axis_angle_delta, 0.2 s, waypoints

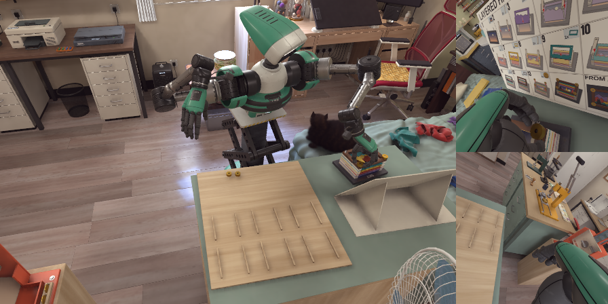R 327 -449 309, 0 0 -100, 76 -65 0, 96, tips 15 -12 123, 21 106 124, 4 106 125, -13 107 122, -28 104 102. L 579 161 104, 0 0 -100, -80 -60 0, 30, tips 15 -25 125, 23 -69 125, 6 -69 125, -10 -40 66, -22 -39 60. Base. Camera 1133 -711 925, -68 32 -66, 42 91 0

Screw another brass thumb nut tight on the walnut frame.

right position: 0.0 0.0 0.0; thumb: 0.0 0.0 0.0
left position: 0.1 -0.1 0.0; rotation: 0.01 -0.01 1.00 30.0; gripper: 2.9; thumb: 0.0 0.0 0.0; index: 0.0 0.1 0.0; middle: 0.0 0.0 0.0; ring: 0.0 0.0 0.0; little: 0.0 0.0 0.0
base: 0.0 0.0 0.0
